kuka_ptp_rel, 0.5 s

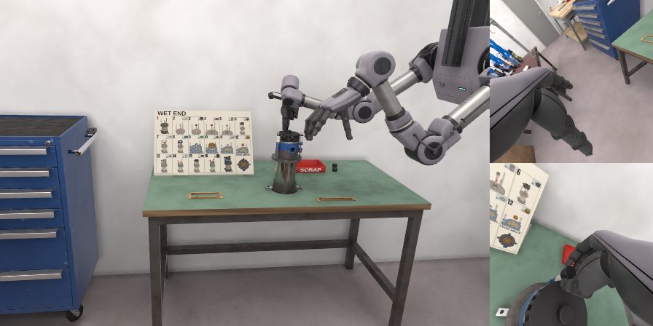R joints 45 3 59 -36 -108 90, 590 -409 289, -1 0 -100, -23 -97 0, 21, tips 15 29 124, 22 65 125, 5 65 125, -12 43 56, -28 40 51. L joints 39 3 105 3 -107 1, 590 285 413, 0 0 -100, -100 0 0, 96, tips 15 12 123, 26 -105 124, 5 -106 125, -16 -106 122, -40 -102 103. Torso joints 518. Base. Camera 900 1314 653, -7 -95 -30, -100 6 4

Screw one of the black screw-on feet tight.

R: PTP_REL {A1 -12.55, A2 4.01, A3 23.97, A4 13.49, A5 14.72, A6 -40.76}
R: GRIP(25.1)
R: SET_thumb({thumb_x 0.1, thumb_y -1.0, thumb_z 0.4})
R: SET_index({index_x 0.2, index_y 2.3, index_z 0.6})
R: SET_middle({middle_x 0.0, middle_y 2.0, middle_z 0.4})
L: PTP_REL {A1 0.12, A2 -0.04, A3 -0.18, A4 -0.04, A5 0.10, A6 -0.01}
